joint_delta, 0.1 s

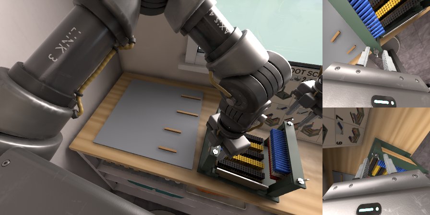R joints 111 28 -119 83 -74 21 16, 597 -282 205, 0 0 -100, -80 -60 0, 42. L joints 121 -12 -117 110 -48 18 -15, 384 -50 182, 0 0 -100, -73 -69 0, 37. Torso joints 737. Base. Camera 122 29 629, 61 25 -76, 38 -93 0

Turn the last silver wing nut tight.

L500499499500501500496506 B500500500
